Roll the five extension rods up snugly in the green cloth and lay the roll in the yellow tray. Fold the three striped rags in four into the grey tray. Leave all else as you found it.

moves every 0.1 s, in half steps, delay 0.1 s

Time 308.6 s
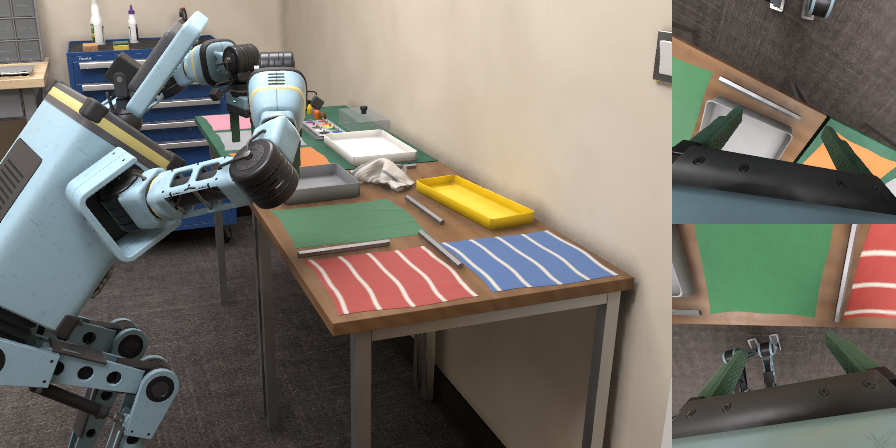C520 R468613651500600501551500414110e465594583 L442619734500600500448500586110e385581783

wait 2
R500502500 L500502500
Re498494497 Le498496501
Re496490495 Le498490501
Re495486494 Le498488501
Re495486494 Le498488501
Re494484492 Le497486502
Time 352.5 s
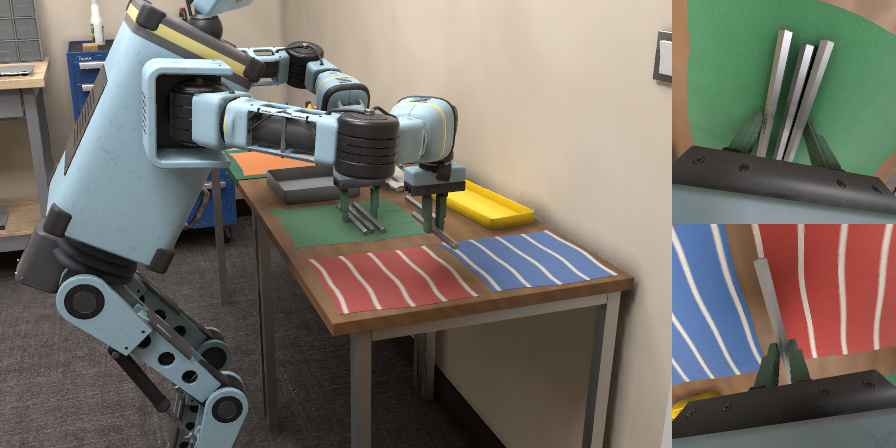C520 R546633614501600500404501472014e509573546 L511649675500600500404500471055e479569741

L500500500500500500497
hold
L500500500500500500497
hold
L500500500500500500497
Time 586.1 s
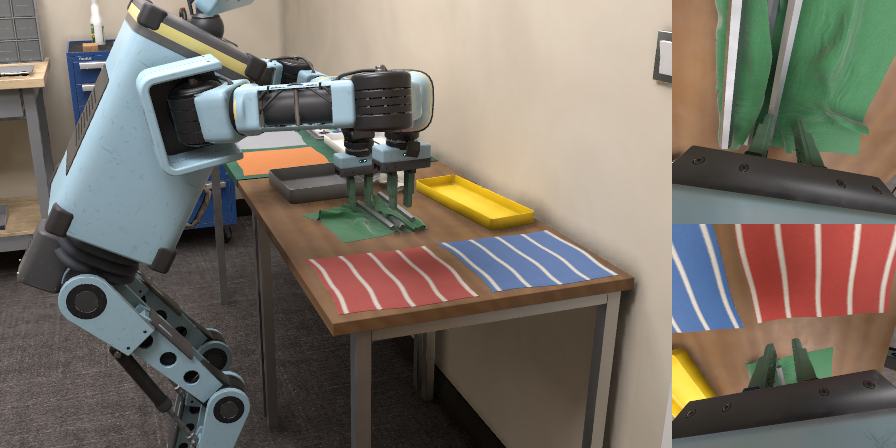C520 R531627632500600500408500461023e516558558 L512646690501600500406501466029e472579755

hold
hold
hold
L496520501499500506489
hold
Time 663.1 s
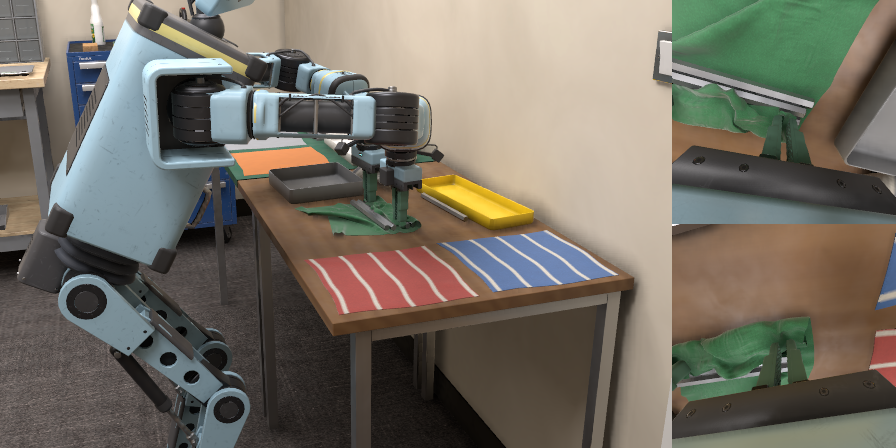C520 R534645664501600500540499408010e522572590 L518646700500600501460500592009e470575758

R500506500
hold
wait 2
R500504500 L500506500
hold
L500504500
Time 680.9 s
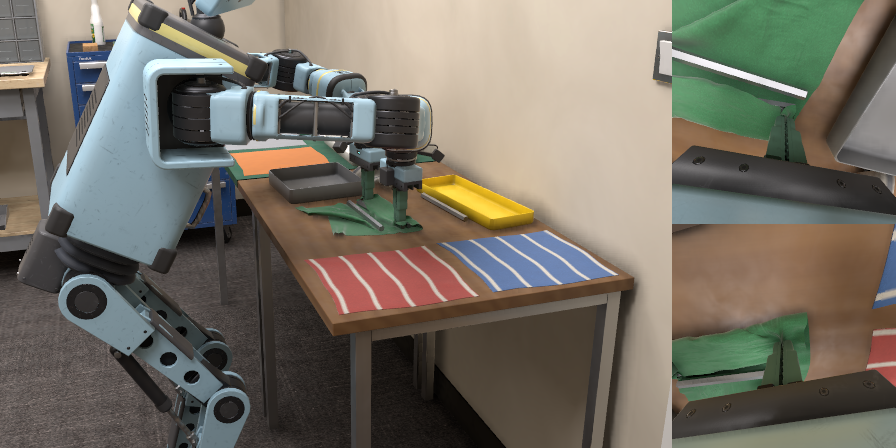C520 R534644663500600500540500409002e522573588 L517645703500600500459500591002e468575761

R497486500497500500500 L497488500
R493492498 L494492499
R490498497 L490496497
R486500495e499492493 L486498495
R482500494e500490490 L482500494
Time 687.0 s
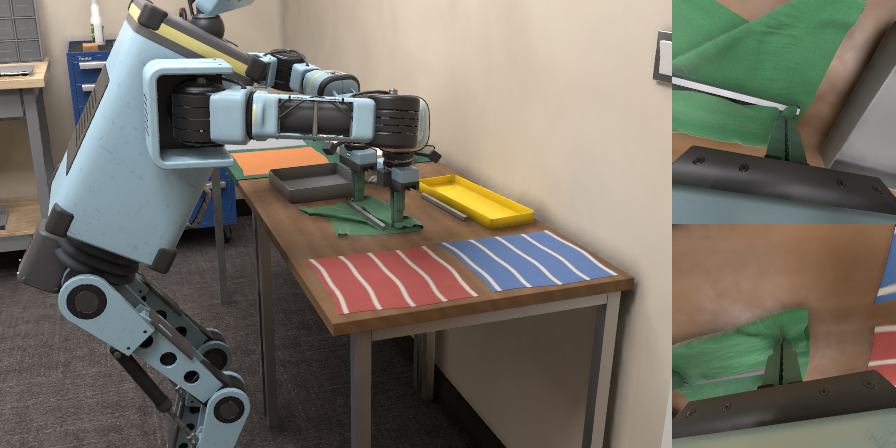C520 R532645663500600500540500409002e522573588 L511646701500600500459500591002e467576763

R504504499 L505502503
R506504501 L511502504
R508504501 L514502505
R511504501 L515502506
R511504501 L518502506
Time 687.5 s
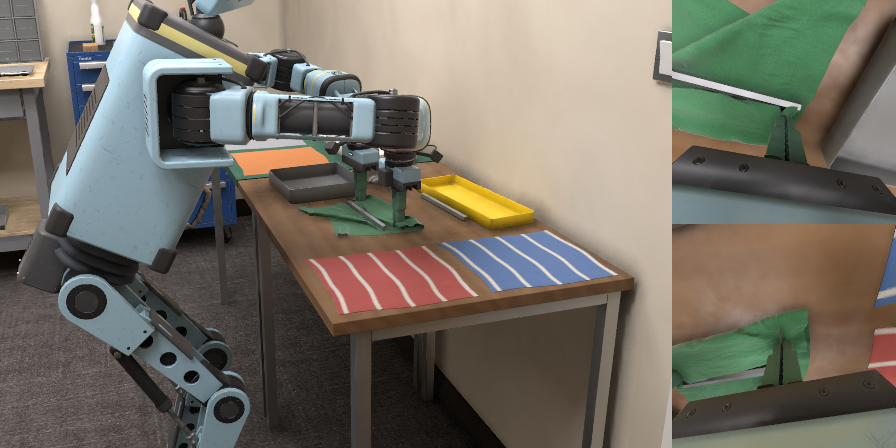C520 R534645663500600500540500408002e522573589 L513646702500600500459500591002e467576762

R511504501 L518504506
R511504501 L517504505498502501500
R511504501498500501500 L517502505
R510504503 L515502506e505494493
R508504501 L511502504
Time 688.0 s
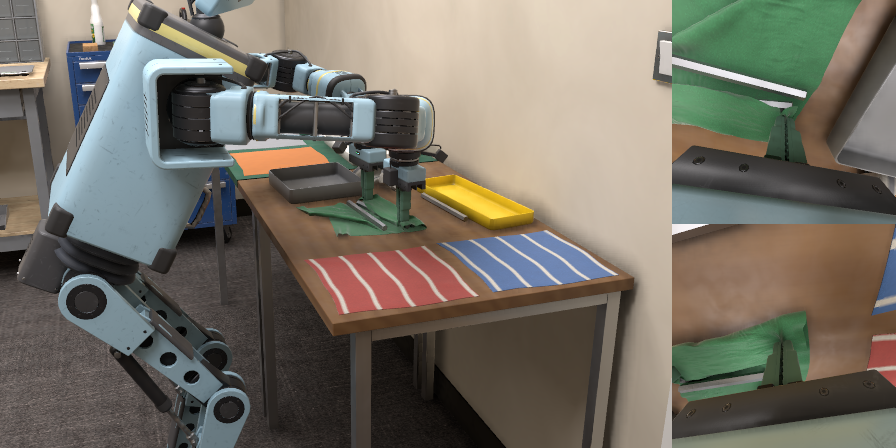C520 R536645664499600500540500408002e522573590 L518646703500600499460501592002e468575761

R506506501 L510502503
hold
hold
R504504499
hold
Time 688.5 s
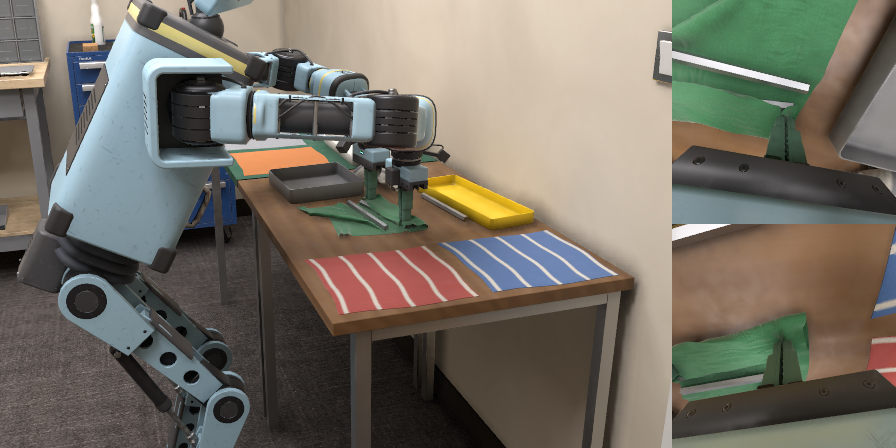C520 R537645664499600500540500408002e522573591 L519646704500600500460500592002e468575760

R504506499499500498510 L501504502500500500510
R505506496500500497507 L501504504501498502507
R505504493500500497511 L499502506501498502506
R504504492 L498502507
R504504492500500500511 L496502508500500500507
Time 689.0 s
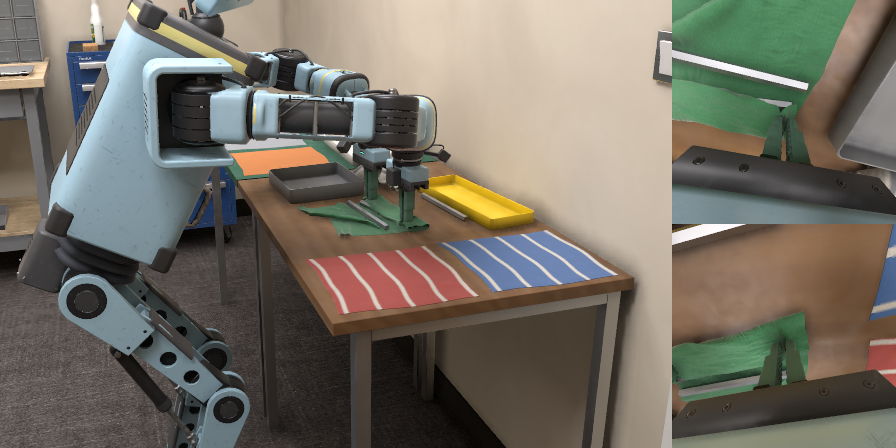C520 R538645663501600500540500408015e522573589 L519646705499600500459500591013e468575761

R504504492 L496502508
R501504492498500501508 L498502507500500500506
R503504490 L498502507
R504504492 L497502505
hold
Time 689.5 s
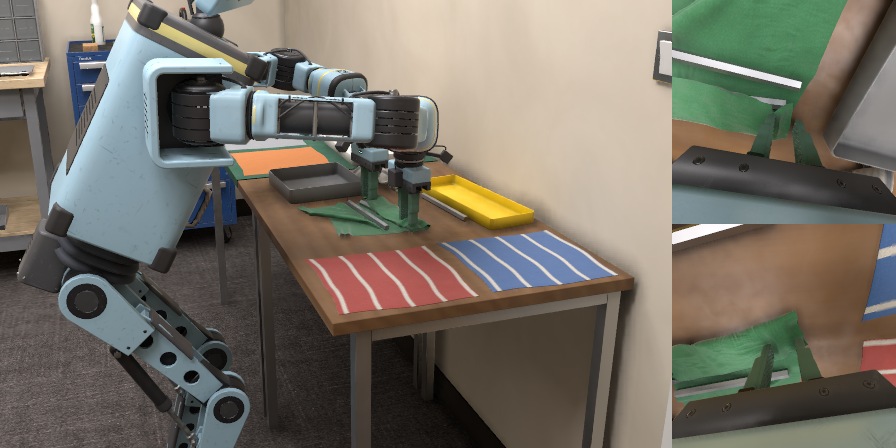C520 R539645661500600500540500408031e522573588 L518646707500600500459500591026e467575762

hold
hold
R499492496 L500490503
R498478494 L500478503
R496472495500506500500 L498470501502496499500
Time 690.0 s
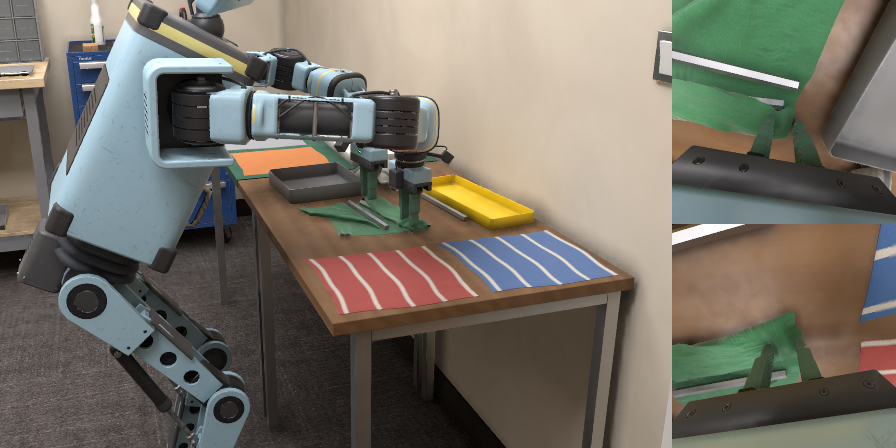C520 R539644660500600500540500408031e522572587 L518645707499600500459500591026e466574763

R495476497500512500500 L495472504502490499500
R493482498500518500500 L493476508499484498500
R492484499500522500500e500484497 L490478510499478498500
R490486500500524500500 L487480513500476500500
R490488500500526500500 L484482512501476502500
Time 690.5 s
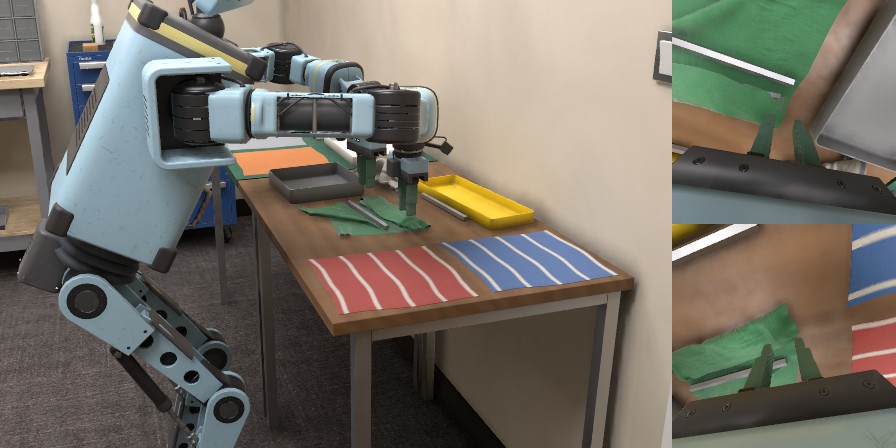C520 R537638660501600500526500404031e522568585 L516638709501600500447500585026e464571766

R490490500500526500500 L483484514498478501500
R493490501500524500500 L483486514498478501500
R491492502500524500500 L481488515500476500500
R490494503498524501500 L480492513500476500503
R490494503498524501500 L480494513500478500500
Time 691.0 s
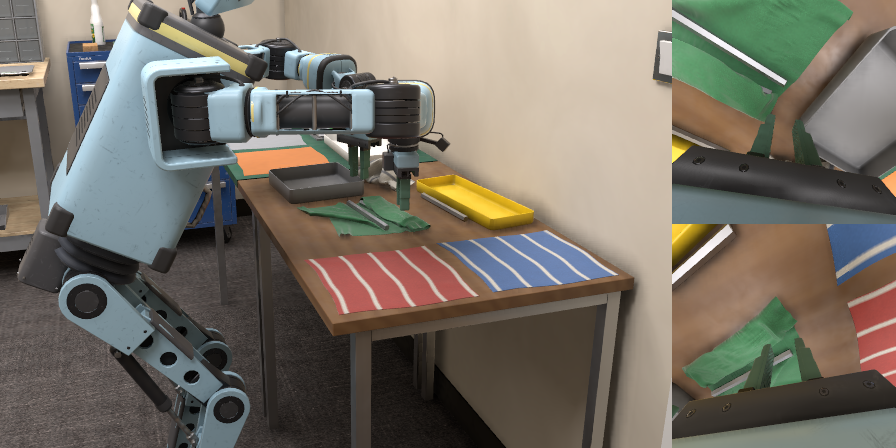C520 R534636660500600500503500400031e522567585 L511634713500600500430500572027e460569771

R490494503500526500500 L480494510500478500500
R491496502500526500500 L481494508500476500500
R491498502500524500500 L482496506500476500500
R490498503500524500500 L482498504498478501500e491492507
R490500503500524500500 L483498501498478501500
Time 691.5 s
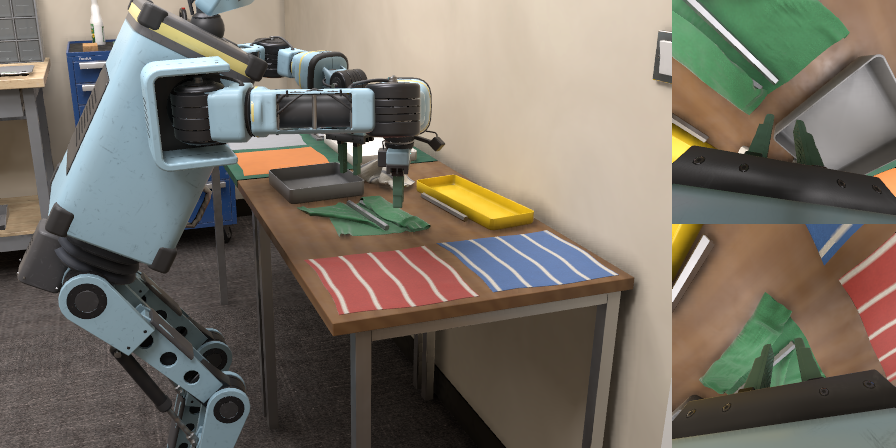C520 R532634660500600499480499402031e522567585 L506633715500600500416500555029e456568774

R488500501500524500500 L484498500497476500500
R488502501500524500500 L484500500496476501500
R490500503500524500500 L482498499496478501500
R487500503500524500500 L482500499496478501500
R487500503500526500500 L483500498496476501500
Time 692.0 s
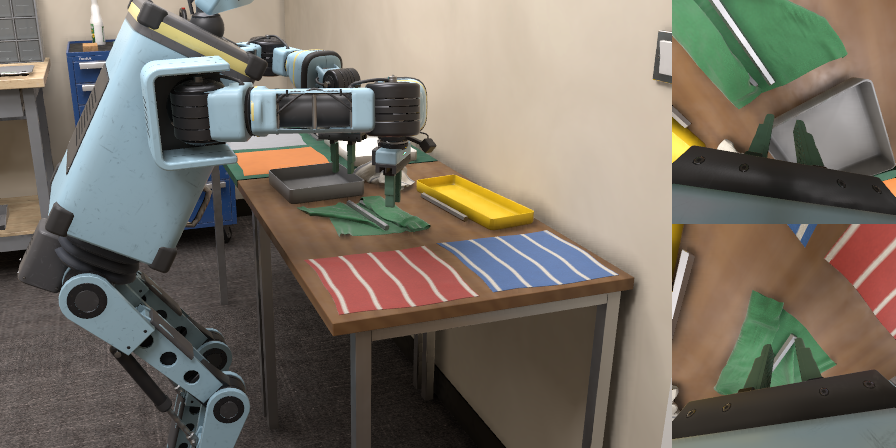C520 R529634661500600500458500409031e522567586 L501632715500600497407501536029e453568776

R488500501500526500500 L483498498496476501500
R487500503500524500500 L483498498497478500500
R487500503500524500500 L483498498497478500500
R487502503500524500500e501494504 L482498496496478501500
R487502503500524500500 L480500498496478501500
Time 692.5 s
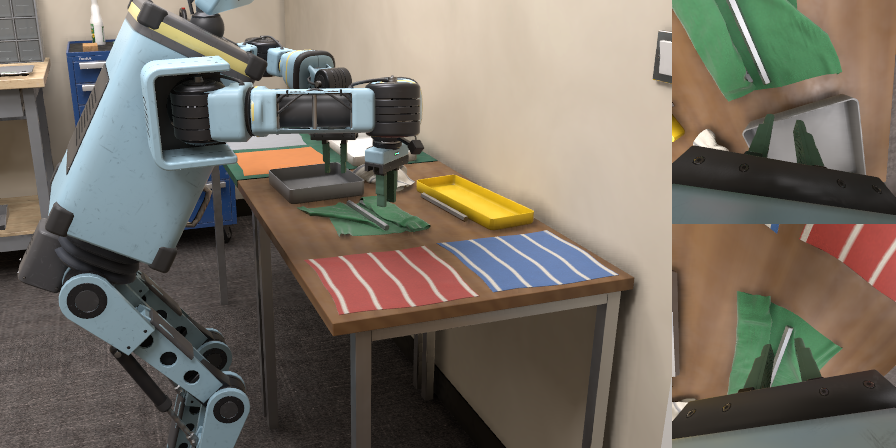C520 R525634662500600500438500421031e522566586 L497632714501600494401502515029e449569779

R487502505500524500500 L480500498497476502500e487494510
R488500507500526500500 L482498496497476500500e489496506
R489502509500526500500 L481500495497478500500e489500506
R489502509500524500500 L479500496496478501500
R489502511500524500500 L480500498496478501500
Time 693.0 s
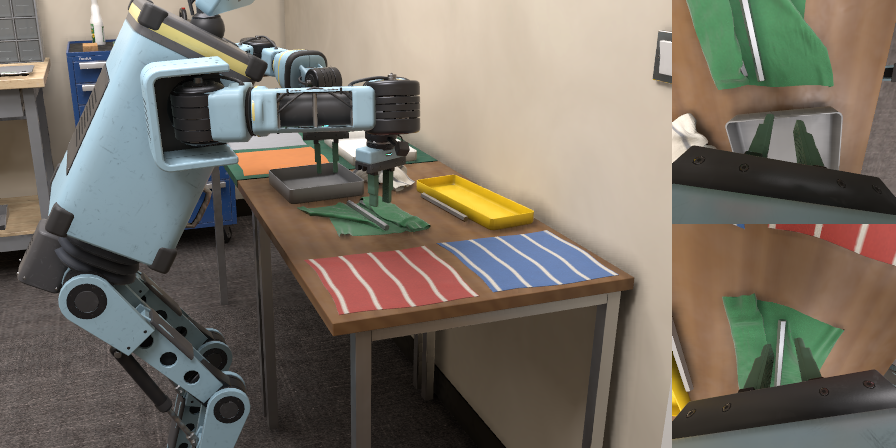C520 R522635663500600500422500438031e522566588 L491632713502600491400502494029e446569781

R490502513500524500500 L481500495496476501500
R492504516500524500500 L481500495496476501500
R492504522500522500497 L481498495497478500500
R489508534500518500500 L481500495498480501500
R486512544500512500500 L482500494497482502500
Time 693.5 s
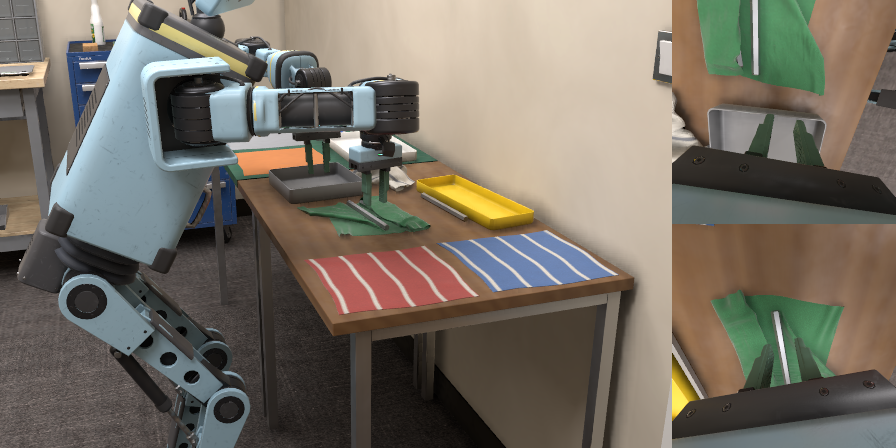C520 R519636668500600500410500456028e522567594 L486631712504599488404501472029e442570783

R488512543500508500500 L486500495497486500500
R492508535500506500500 L490500497497490500500
R495504519
L499500498500498500500
hold
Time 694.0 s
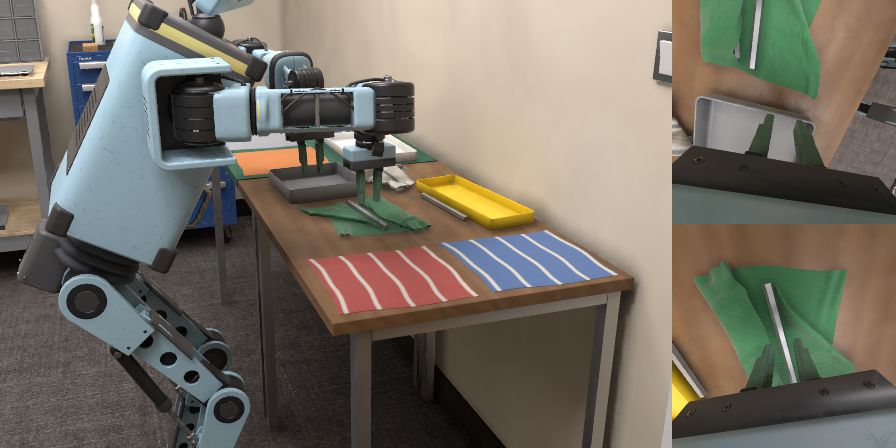C520 R517638677500600499408499461028e521569601 L484631711505599487407500463029e441570784

hold
R500506503
R499512508502498499497
R497520512
R495526514
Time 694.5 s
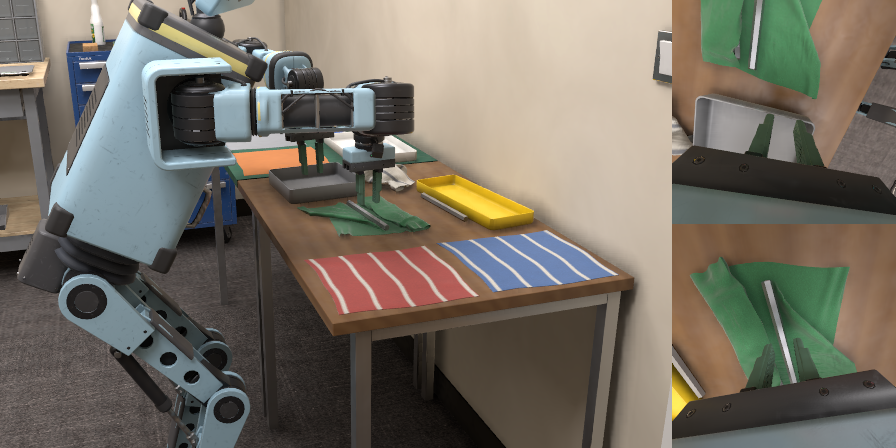C520 R517640678500600500408500461025e521571602 L484631711505599487407500463029e441570784

R496530511500498500500
R498528507
R500524503
R500518503
hold
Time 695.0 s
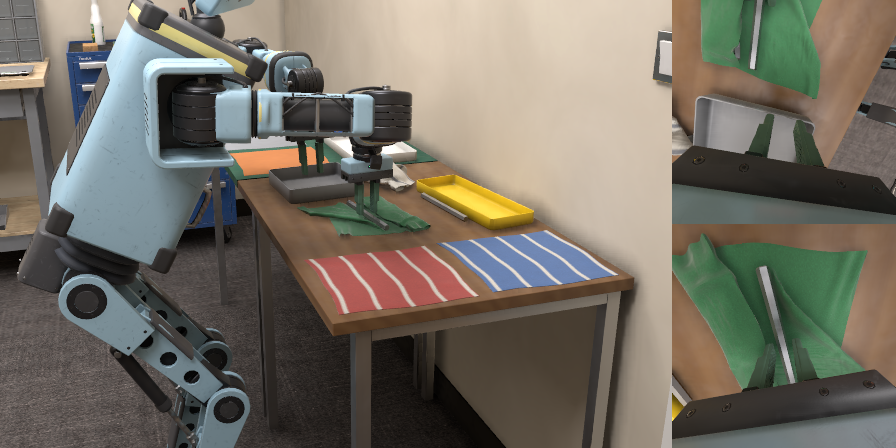C520 R516647680500600500408500460025e520575605 L484631711505599487407500463029e441570784

R500504500
hold
hold
R500500500500500500488
hold
hold
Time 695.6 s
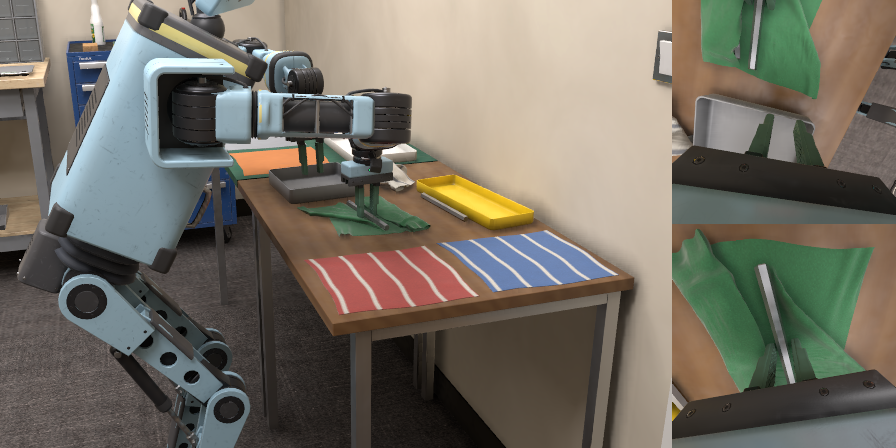C520 R516648680500600500408500460015e520575605 L484631711505599487407500463029e441570784

hold
R500500500500500500493
R500500500500500500493
R500500500500500500493
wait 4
R500492500
R500486500
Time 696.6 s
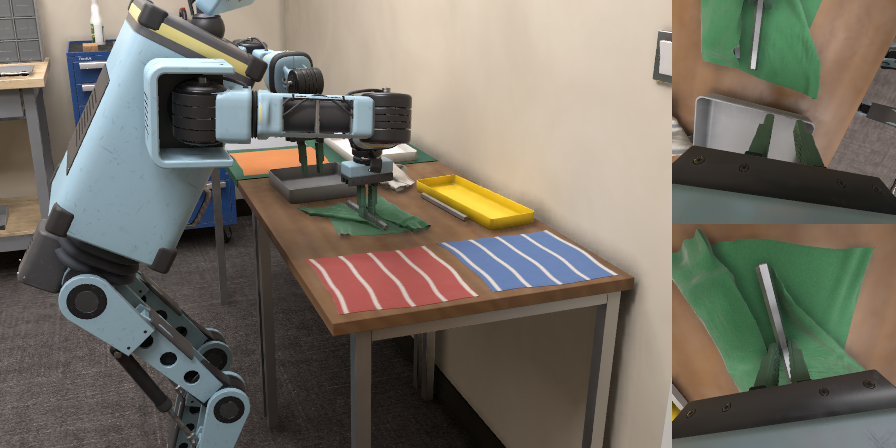C520 R516648680500600500408500460014e520575605 L484631711505599487407500463029e441570784

R500478500
R503476500
R508474501500498500500
R515476503
R524482504500496500500
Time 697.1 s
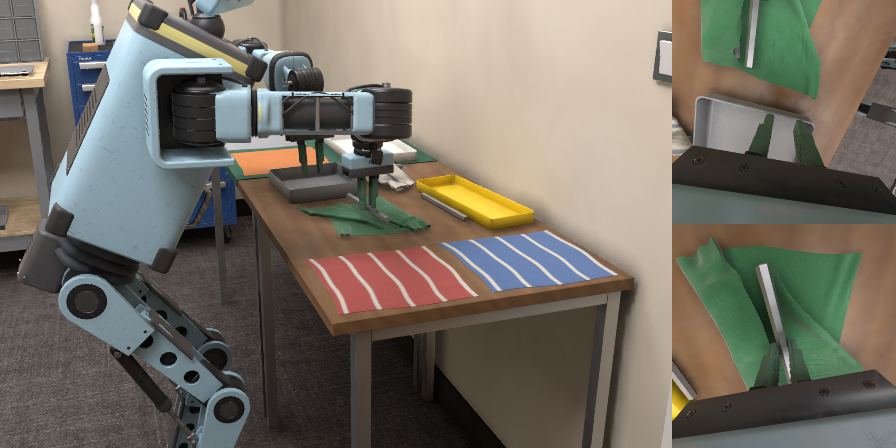C520 R517642680500600500409500459014e521572604 L484631711505599487407500463029e441570784

R532486505
R535492506500496500500
R535496508500496500500
R535500508500496500500e497494510
R533502507500496500500
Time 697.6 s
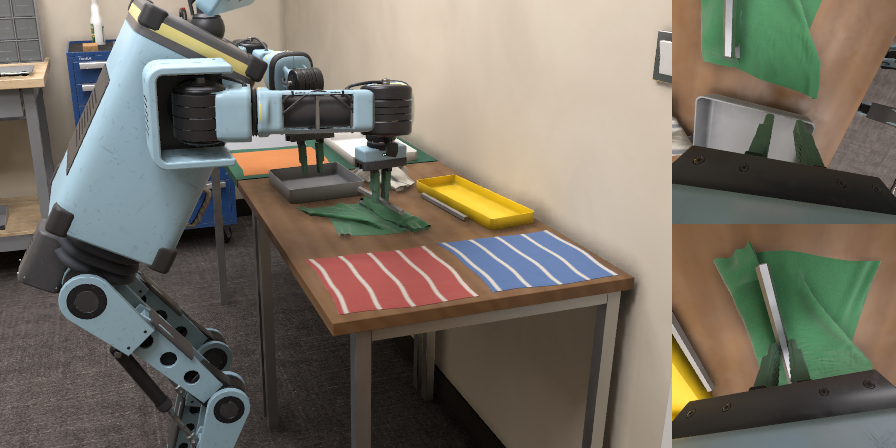C520 R526639682500600500410500456014e520571606 L484631711505599487407500463029e441570784

R528504506
R518510504
R510512503
R506512501
R501508502
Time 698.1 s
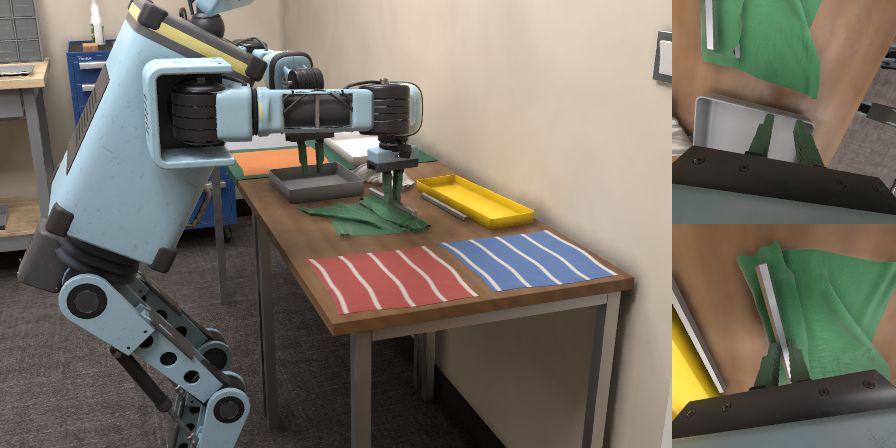C520 R531641683500600500411500455014e520572608 L484631711505599487407500463029e441570784

hold
hold
hold
R502502499500498500500
R503504500
R501506502
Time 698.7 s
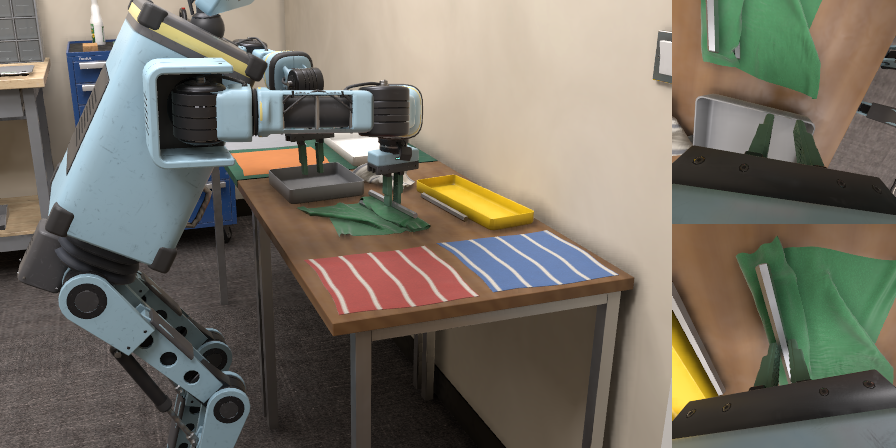C520 R531642683500600500411500454014e520572608 L484631711505599487407500463029e441570784

R498506501
R500506500
R500504500
hold
hold
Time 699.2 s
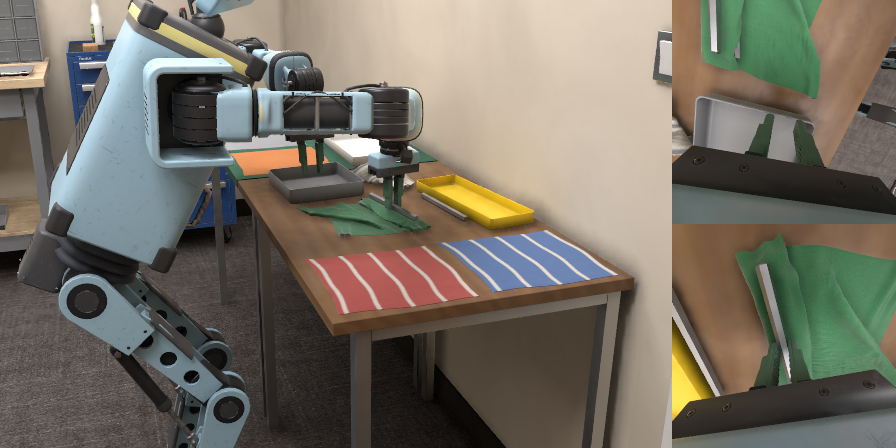C520 R531644683500600500411500454014e520573609 L484631711505599487407500463029e441570784

hold
R500500500500500500510
hold
hold
hold
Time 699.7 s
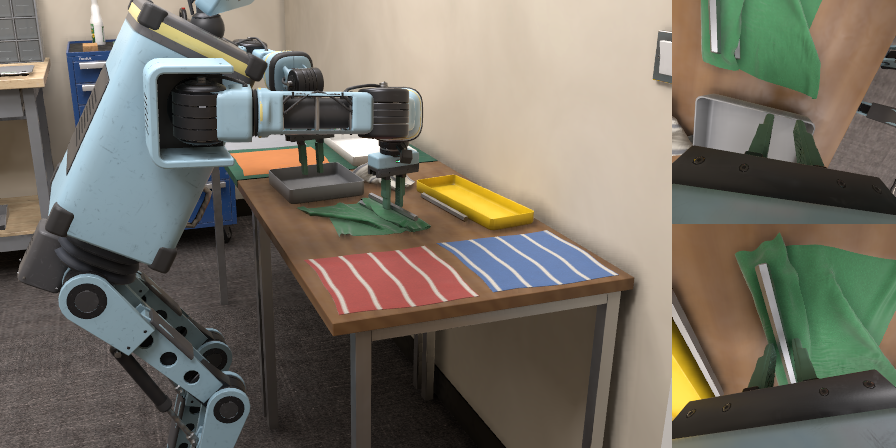C520 R531644683500600500411500454024e520573609 L484631711505599487407500463029e441570784

hold
R500500500502500499491
hold
hold
hold
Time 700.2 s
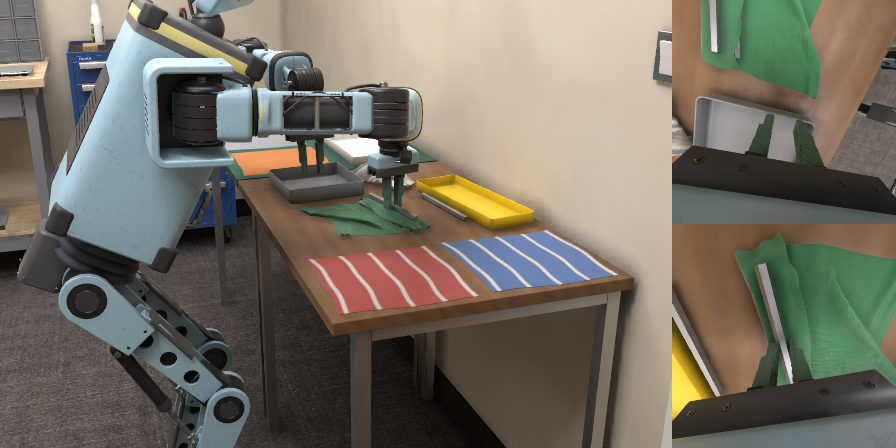C520 R531644683500600501411501454015e520573608 L484631711505599487407500463029e441570784

hold
R501500502498500501503
hold
R500502500500500500500
hold
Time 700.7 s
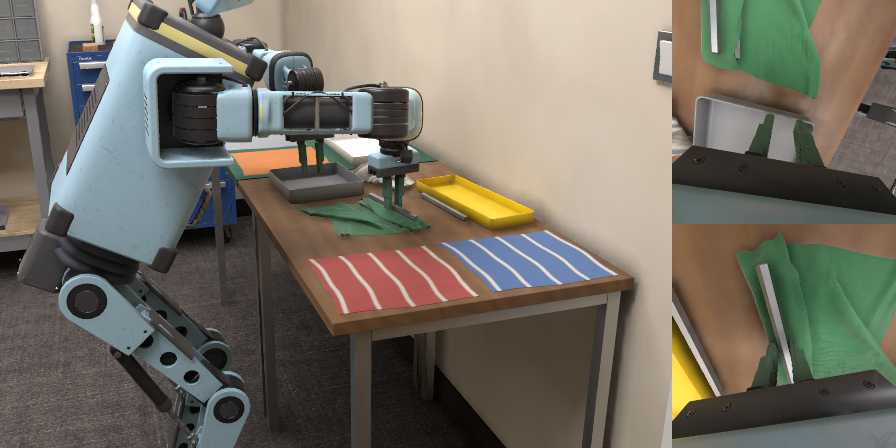C520 R532644683500600500411500454018e519573609 L484631711505599487407500463029e441570784

hold
hold
R500488500500500500503
R500476500
R508466504
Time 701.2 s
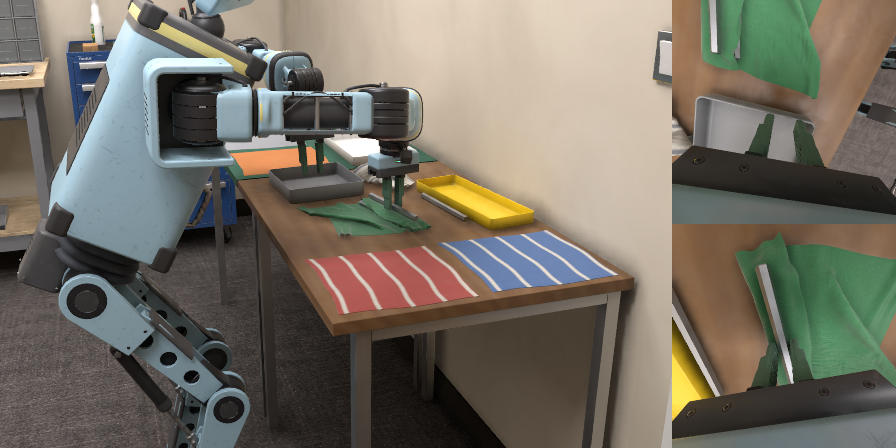C520 R531642683500600500411500454021e520572608 L484631711505599487407500463029e441570784

R519466505500500500492
R537472512502502496500
R555484518504502492496
R564492521505504486500
R564498521506504482492
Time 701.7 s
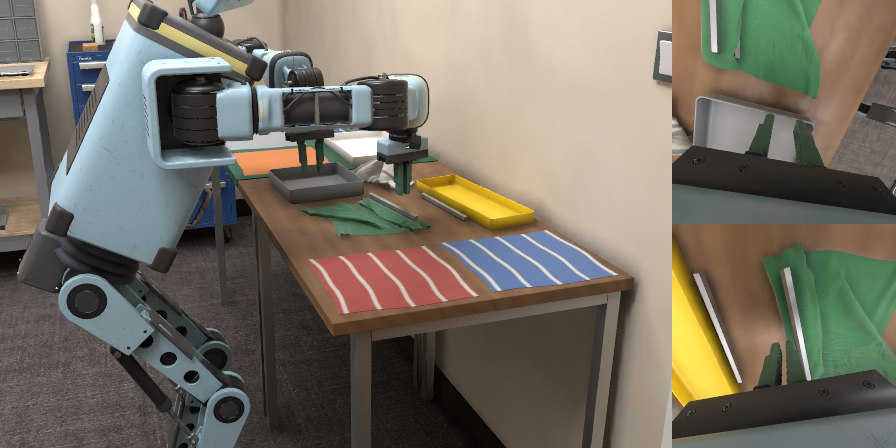C520 R541636686504600502411504455008e519569612 L484631711505599487407500463029e441570784

R564500521510506480500
R563502519511506481500
R556508517507504487500
R547514514
R533516512500500497500
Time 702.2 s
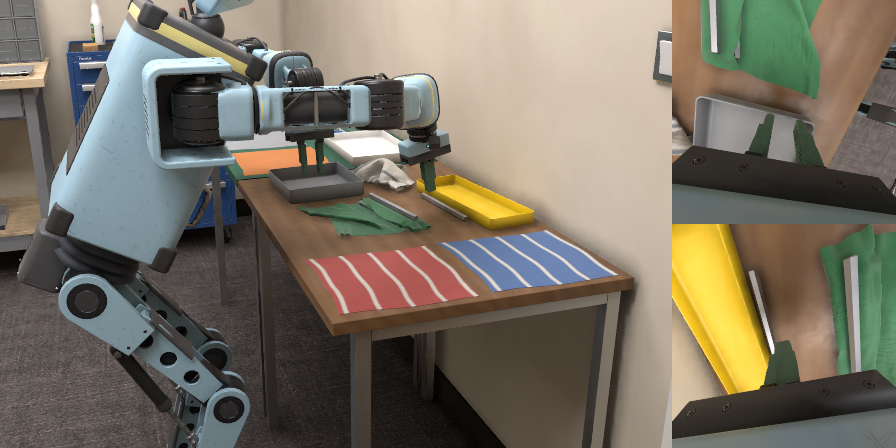C520 R557637691518598508411520460000e517572617 L484631711505599487407500463029e441570784

R522514508
R511508504
R504502502
hold
hold
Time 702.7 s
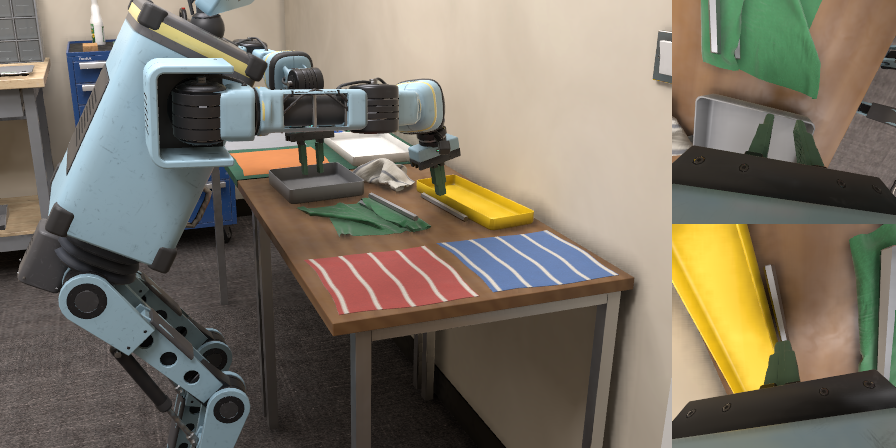C520 R561639693519598508411521460000e516573620 L484631711505599487407500463029e441570784

R503510500
R504520499
R503524500502500499500
R503522500
R503514500
hold
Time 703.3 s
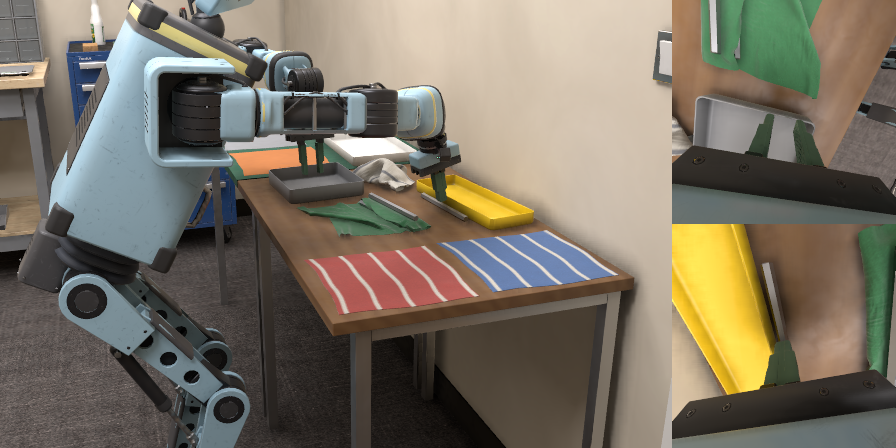C520 R562644693519598509411521460000e515576621 L484631711505599487407500463029e441570784

hold
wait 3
R500502500
R500504500
R500506500498500501500
R500506500
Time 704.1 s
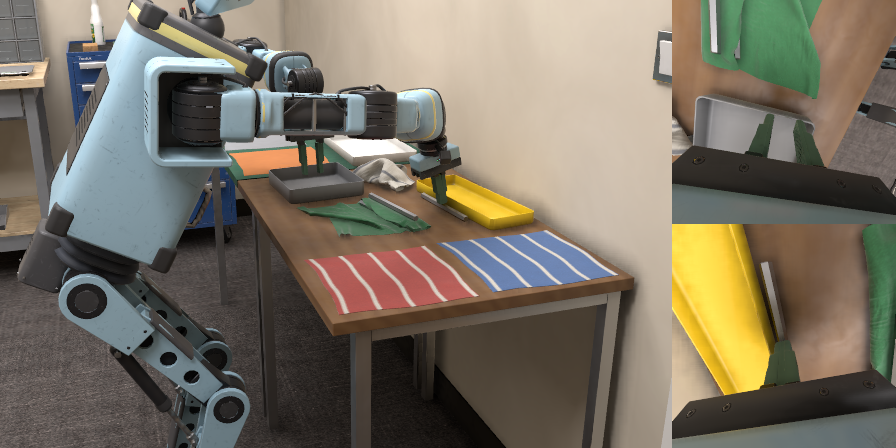C520 R562645693519598509411521460000e515577622 L484631711505599487407500463029e441570784

hold
R500504500
hold
R500500500
hold
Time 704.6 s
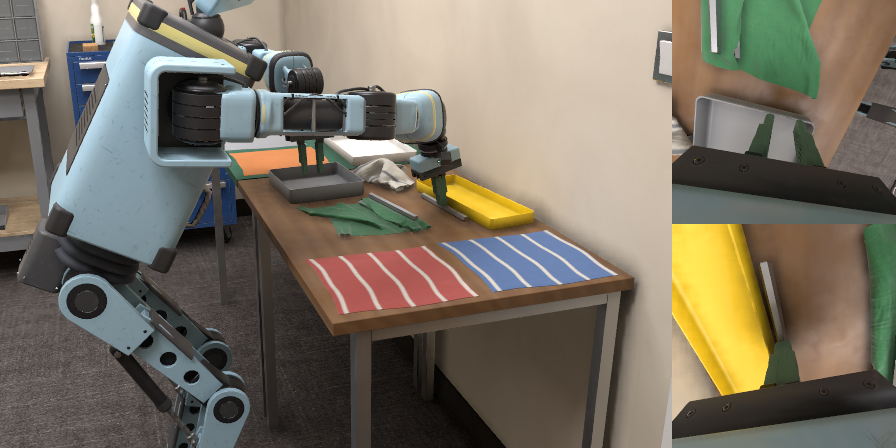C520 R562645693519598508411521460000e515577622 L484631711505599487407500463029e441570784

hold
hold
hold
hold
R496500498
R489502496
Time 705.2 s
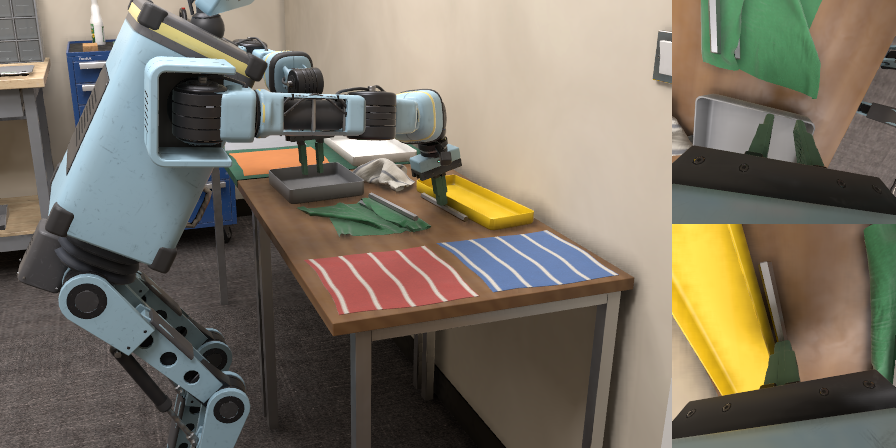C520 R562645693519598508411521460000e515577622 L484631711505599487407500463029e441570784

R485502494
R483502491
R483498491
R484494492
R491486495
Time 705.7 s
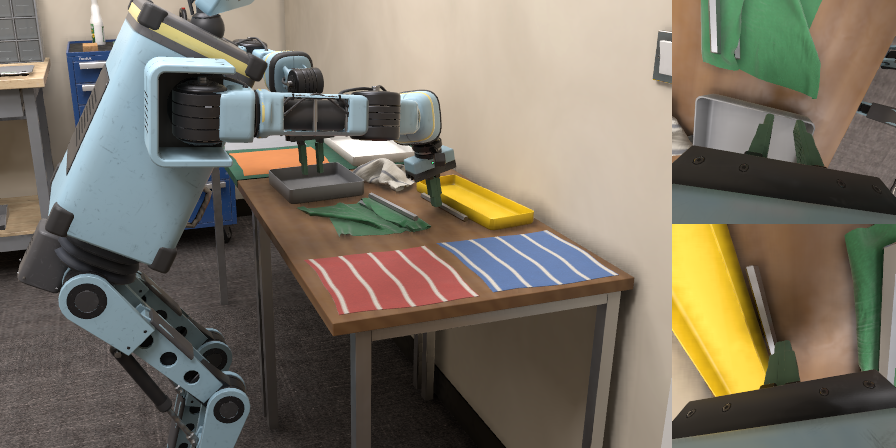C520 R558645691519598508411521460000e517576617 L484631711505599487407500463029e441570784

R496480498
R500486500
hold
hold
hold
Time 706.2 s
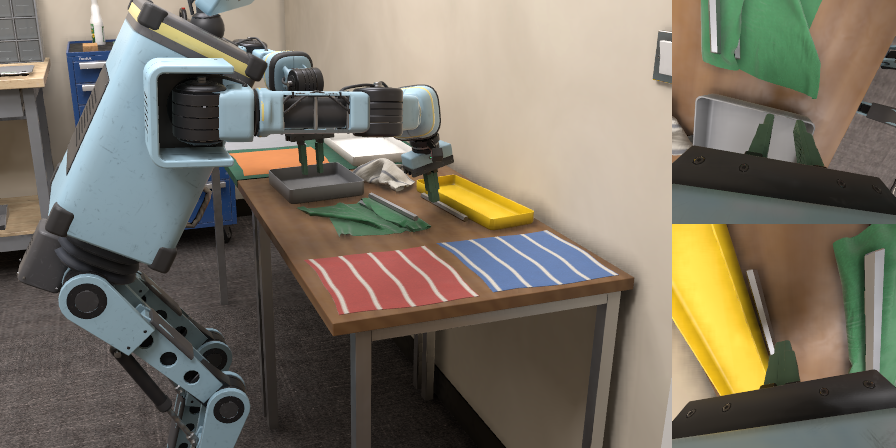C520 R557643691519598508411521460000e517574616 L484631711505599487407500463029e441570784

R501500502
R505500503500502503500
R509500505499502506500
R512500506498500507500
R513500507496500508500
R516502508497500505500
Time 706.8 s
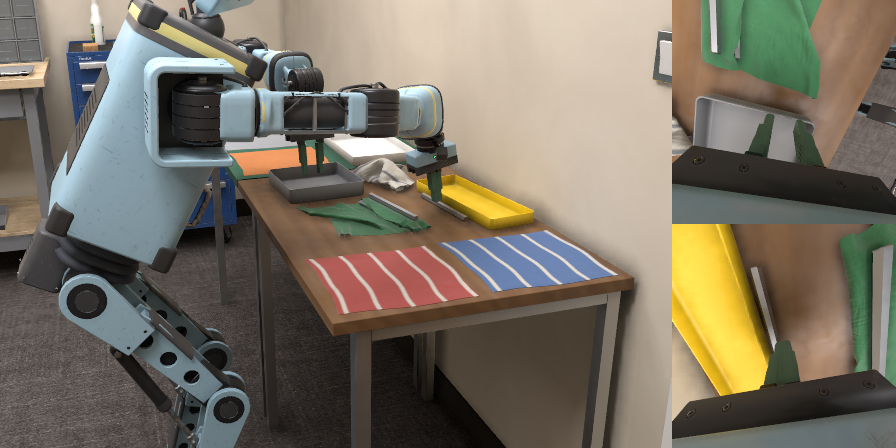C520 R559643692514599507410516460000e515576621 L484631711505599487407500463029e441570784

R516506508
R515510506
R508512504500500500500
R504512502
hold
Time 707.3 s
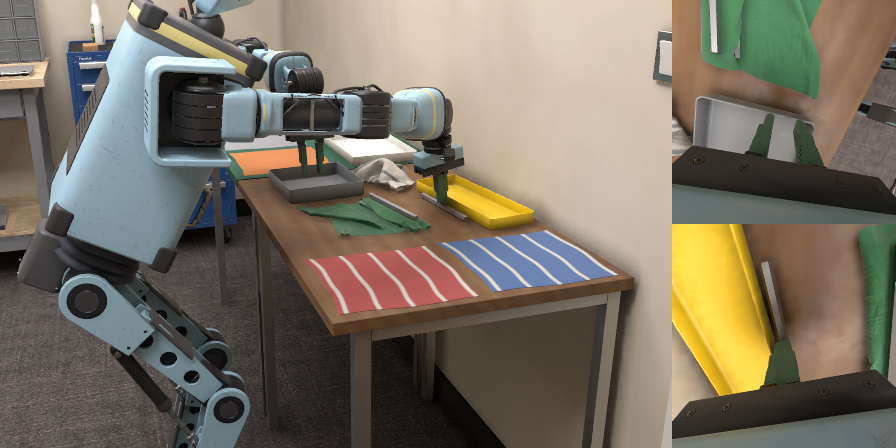C520 R562645693513599506409514460000e512578627 L484631711505599487407500463029e441570784

R500502500
hold
hold
hold
hold
